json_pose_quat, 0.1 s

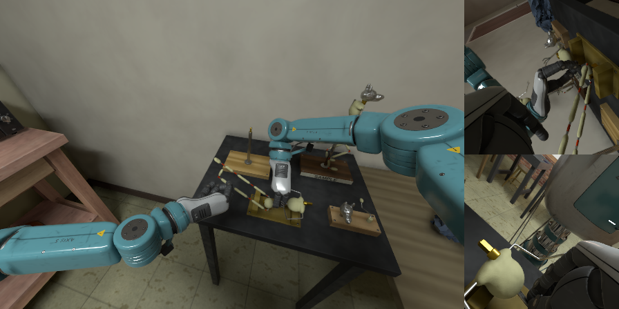R 458 -191 912, -5 -4 -100, -94 34 3, 0, tips 15 45 124, 21 54 126, 4 52 125. L 462 -9 1011, 93 -25 -28, 20 96 -18, 16, tips 15 -25 125, 15 -68 125, 6 -43 74. Base. Head -6 40. Camera 150 -8 1379, 76 -8 -64, -10 -99 0
{"right": {"position": [0.458, -0.191, 0.912], "rotation": [0.029, 0.576, -0.817, 0.001], "gripper": 0.000, "thumb": [0.015, 0.045, 0.124], "index": [0.021, 0.054, 0.126], "middle": [0.004, 0.052, 0.125]}, "left": {"position": [0.462, -0.009, 1.011], "rotation": [0.585, 0.027, 0.799, -0.136], "gripper": 0.016, "thumb": [0.015, -0.025, 0.125], "index": [0.015, -0.068, 0.125], "middle": [0.006, -0.043, 0.074]}, "base": [0.000, 0.000, 0.000], "head": [-0.105, 0.697]}

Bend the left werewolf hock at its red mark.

{"right": {"position": [0.458, -0.191, 0.906], "rotation": [0.030, 0.577, -0.816, 0.001], "thumb": [0.016, 0.050, 0.122], "index": [0.021, 0.048, 0.124], "middle": [0.004, 0.051, 0.125]}, "left": {"position": [0.462, -0.010, 1.011], "rotation": [0.582, 0.028, 0.800, -0.142], "thumb": [0.015, -0.026, 0.125]}, "head": [-0.102, 0.696]}
